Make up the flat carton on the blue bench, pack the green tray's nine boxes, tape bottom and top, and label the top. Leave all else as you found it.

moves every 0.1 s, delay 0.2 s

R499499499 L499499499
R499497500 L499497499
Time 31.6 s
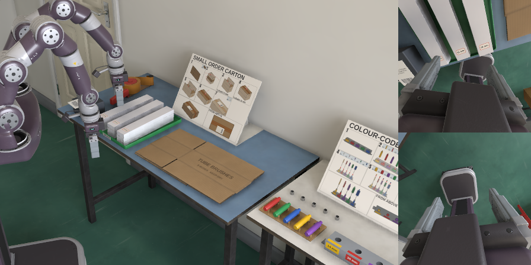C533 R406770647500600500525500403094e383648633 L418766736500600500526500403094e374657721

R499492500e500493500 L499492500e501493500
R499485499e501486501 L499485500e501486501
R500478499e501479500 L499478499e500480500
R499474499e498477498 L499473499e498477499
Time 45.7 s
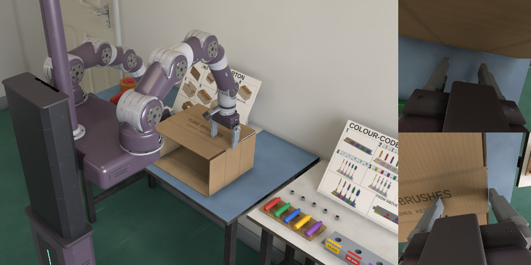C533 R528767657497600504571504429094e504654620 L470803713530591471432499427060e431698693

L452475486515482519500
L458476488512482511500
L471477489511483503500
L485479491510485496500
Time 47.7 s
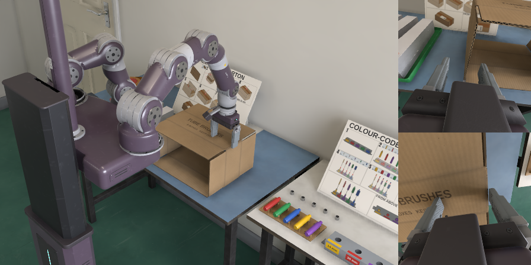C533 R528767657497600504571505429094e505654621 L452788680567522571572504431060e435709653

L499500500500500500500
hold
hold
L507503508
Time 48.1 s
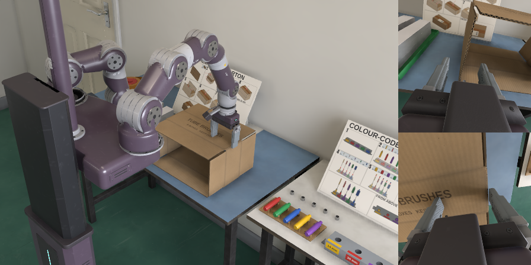C533 R528767657497600504571505429094e505654621 L453789679569517571572500430060e433715649

L514505518
L516505521
L516504518
L517504517
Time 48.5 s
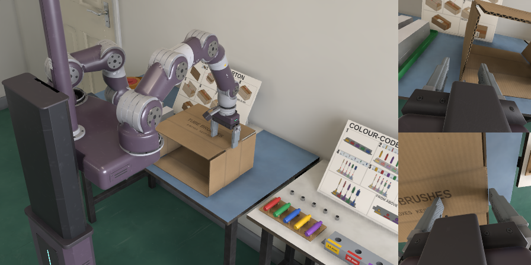C533 R528767657497600504571505429094e505654620 L458791685569517571572500430060e433716654

L516504516
L510502510
L503500504
hold
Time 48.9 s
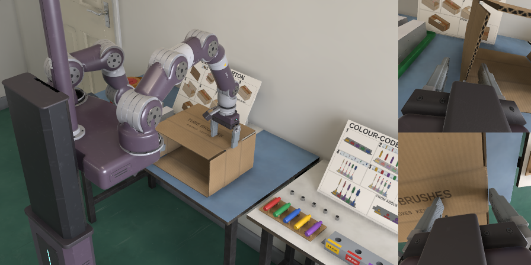C533 R528767657497600504571505429094e505654621 L464793691569517571572500430060e433716657

hold
L500499499500500500495
hold
L499499499500500500495
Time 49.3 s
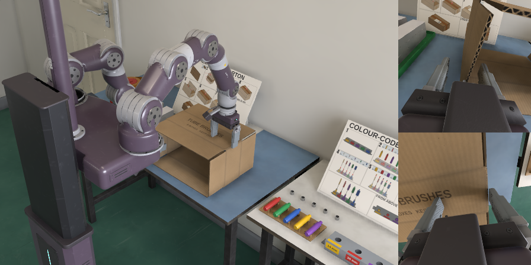C533 R528767657497600504571505429094e505654621 L464793692569517571572500430060e433716657

hold
L500500500500500500495
L500500500
L500499499500500500495
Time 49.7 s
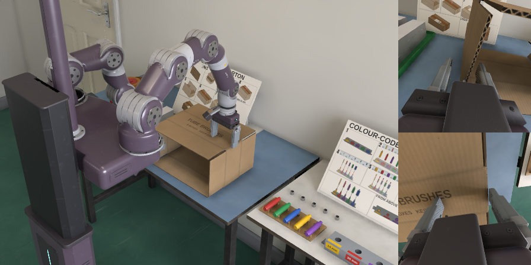C533 R528767657497600504571505429094e505654621 L464792692569517571572500430045e433715657

hold
L499499500500500500495
L499500500
L500500500500500500495
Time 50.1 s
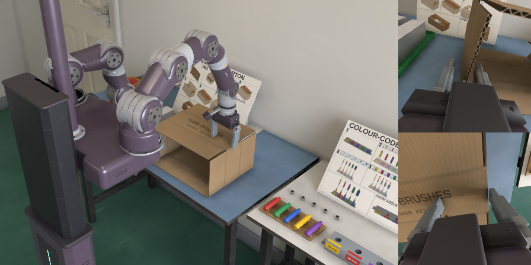C533 R528767657497600504571505429094e505654621 L464792692569517571572500430035e433715657

hold
L500499499500500500495
hold
L499499499500500500495
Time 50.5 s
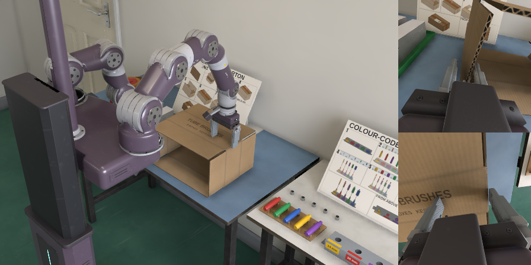C533 R528767657497600504571505429094e505654621 L464793692569517571572500430025e433715657

L499499500
L499499500500500500495
hold
L500500499500500500495
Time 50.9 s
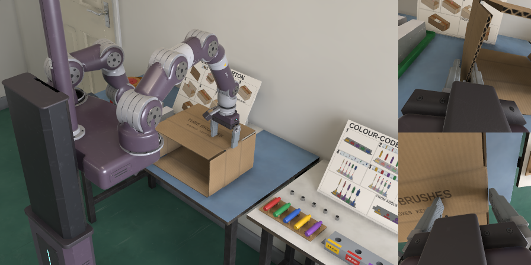C533 R528767657497600504571505429094e505654621 L464792692569517571572500430015e433715657

hold
L500499500500500500497
hold
L499499500
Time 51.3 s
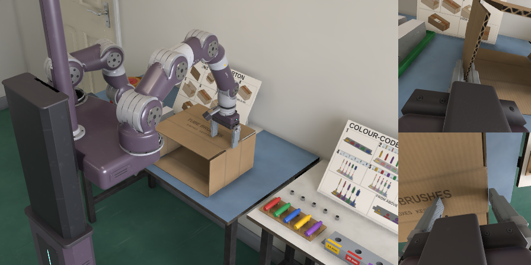C533 R528767657497600504570505429094e504654621 L464793692569518571572500430007e433715657

hold
L499499500500500500497
hold
hold
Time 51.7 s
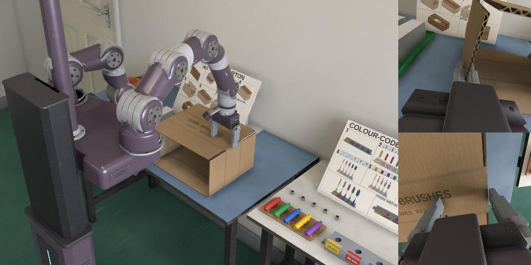C533 R528767657497600504570505429094e504654621 L464793692569518570571501430007e433715658

R504499493498500499466
R509495489
R512491484
R513490481499500499500
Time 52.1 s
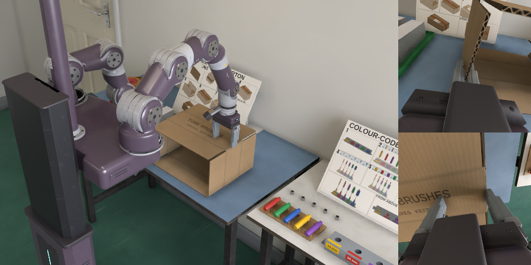C533 R529766655498600502571503429067e505654620 L464793692569518570571501430007e433715658

R515490476
R516492471500500498500
R515498460504500493500
R513503451508500487500 L500499499500500499500
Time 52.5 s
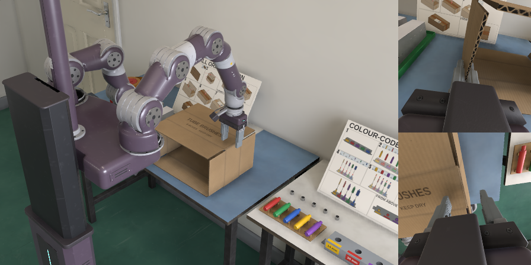C533 R536762645499600502571502429060e509648614 L464793692569518571572501430007e433715658

R507503457509500487500
R503502468507500489500
R502502475506500491500
R501502474506500491500
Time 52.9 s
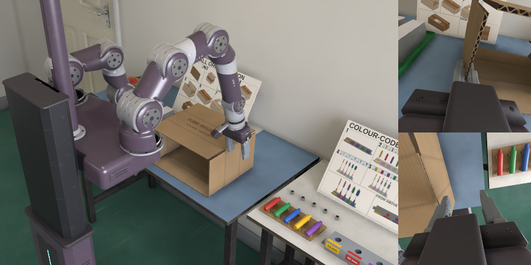C533 R540763629515598512570498429060e511643605 L464793692569517571572501430007e433715658

R499502465510500490500
R496504457515499490500 L499499499
R491505456520497491500
R488506458522496491500
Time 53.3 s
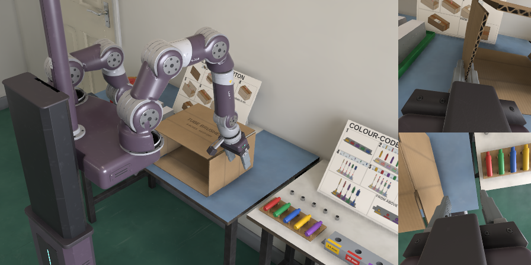C533 R540765616528593525571498429060e511643595 L464793692569518570571501430007e433715658

R484510460521497489500
R482514463518500487500
R479521473515502485500
R476526486514504483500
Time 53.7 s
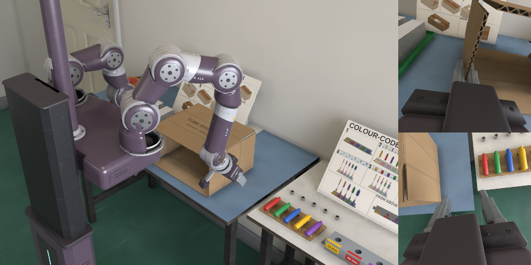C533 R535769598539576552574507433060e520654572 L464793692569518570571501430007e433715658

R475529505513505483500
R474529521512506483500
R477523531510504486500e465557551 Le499501500
R479518534508503488500
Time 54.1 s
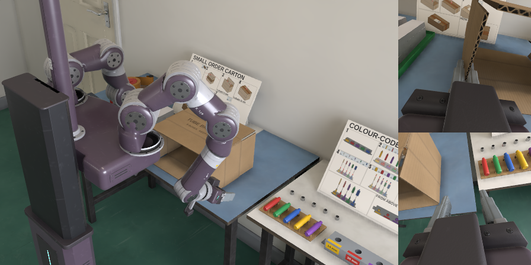C533 R524781597560549563571503430060e517691558 L464792691569518571572501430007e433715658

R481514535508502489500
R482511537508500490500
R481508540508498490500
R482507541508498490500
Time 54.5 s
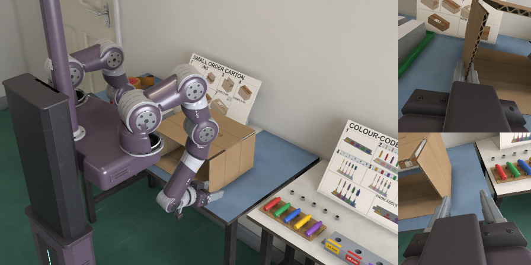C533 R517788612568530567570501429060e499708588 L464793692569518571572501430007e433715657

R494506536506499494500
R511506531
R522507527
R524507525500500500500
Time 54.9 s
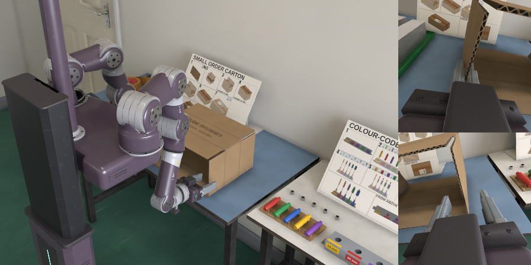C533 R514790627569517571572500430060e483714601 L464793692569518571572501430007e433715657

R516504516
hold
hold
hold
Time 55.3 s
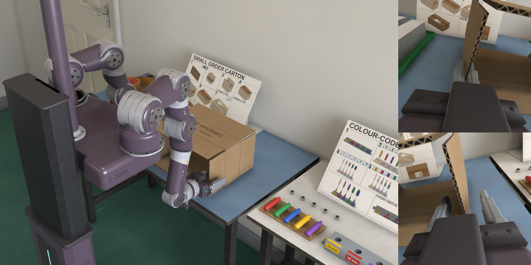C533 R522793635569517571572500430060e487715602 L464793692569518571572501430007e433715657

R500499500500500500495
hold
R500499500500500500495
R499499499500500500495
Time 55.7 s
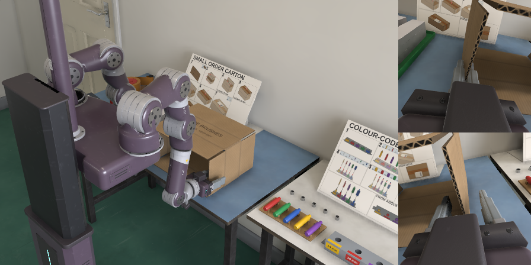C533 R522792635569517571572500430055e487715602 L464793692569518571572501430007e433715657

R499500499500500500495
R499500499500500500495
R499499500500500500495
R499499500500500500495
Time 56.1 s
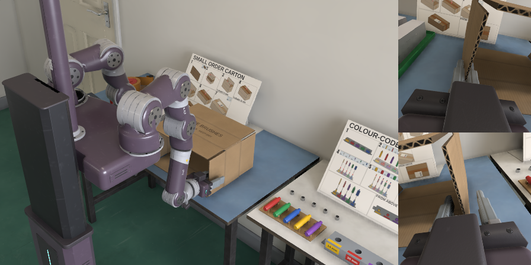C533 R522793635569517571572500430045e487715602 L464793692569518571572501430007e433715657

R500499499500500500495
R500499499500500500495
R500499499500500500495
R499499499500500500495
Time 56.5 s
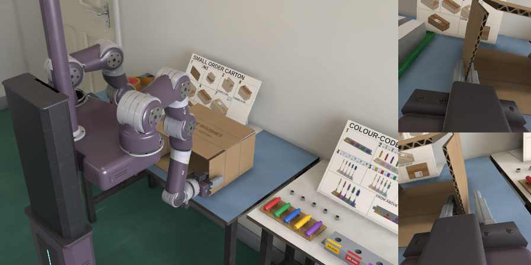C533 R522792635569517571572500430035e487715602 L464793692569518571572501430007e433715657

R499499499500500500495
R499499500500500500495
R500499500500500500495
R500499499500500500495
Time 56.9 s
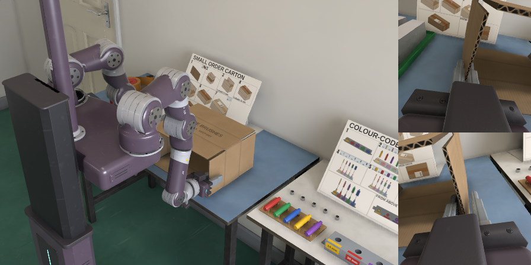C533 R522792635568518571572500430025e487715602 L464793692569518571572501430007e433715657

R499500499500500500495
R499500499500500500495
R499499500500500500495
R500499500500500499495
